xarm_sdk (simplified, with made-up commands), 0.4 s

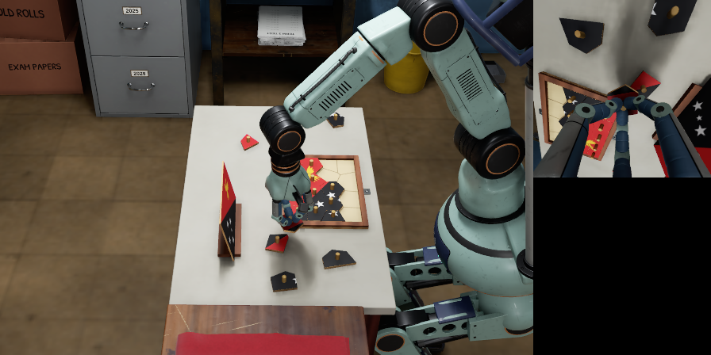R 419 109 67, -11 -6 -99, 98 -18 -9, 4, tips 0 -8 146, 9 6 146, -9 6 146. Base. Camera 486 1253 1178, -1 -75 -66, -100 0 1
arm.set_servo_cartesian([419.4, 108.9, 67.0, -174.5, 4.3, 79.9])
arm.set_gripper_position(23)
arm.move_thumb(0.0, -7.7, 146.1)
arm.move_index(9.5, 5.5, 145.8)
arm.move_middle(-9.4, 5.6, 145.6)
base.move(0.0, 0.0, 0.0)

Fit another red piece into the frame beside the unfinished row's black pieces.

arm.set_servo_cartesian([382.5, 35.9, 67.8, -174.4, 4.9, 86.4])
arm.set_gripper_position(0)
arm.move_thumb(0.0, 4.0, 139.9)
arm.move_index(-5.4, -2.7, 136.7)
arm.move_middle(5.8, -2.9, 136.4)
base.move(-0.2, 0.2, 0.0)
